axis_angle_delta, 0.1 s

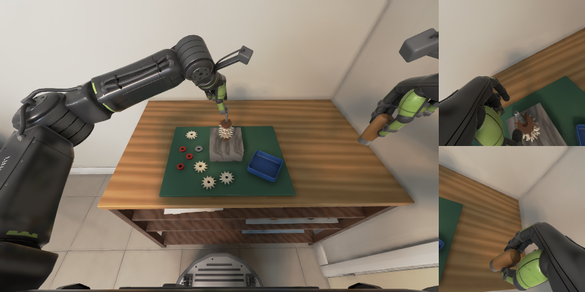R 370 -360 1110, 0 1 -100, 91 -41 0, 20, tips 14 28 124, 24 65 126, 6 61 124, -10 43 56, -22 42 51. L 554 -23 1034, 0 -27 -96, -100 3 0, 34, tips 15 -13 111, 16 -80 112, 6 -44 74, -10 -40 66, -21 -39 59. Base. Head 0 49. Camera 100 -3 1349, 66 0 -75, 0 -100 0

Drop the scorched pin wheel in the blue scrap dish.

right position: 0.0 0.0 0.0; gripper: 0.4; thumb: 0.4 2.2 -0.7; index: -0.2 -1.6 -0.5; middle: 0.0 -0.6 -0.3; ring: 0.0 0.0 0.0; little: 0.0 0.0 0.0
left position: 0.1 -0.2 -2.9; rotation: 0.01 -0.11 -0.99 4.0; gripper: 3.4; thumb: 0.0 0.0 0.0; index: 0.0 0.0 0.0; middle: 0.0 0.0 0.0; ring: 0.0 0.0 0.0; little: 0.0 0.0 -0.1
base: 0.0 0.0 0.0
head: 0.1 -0.1
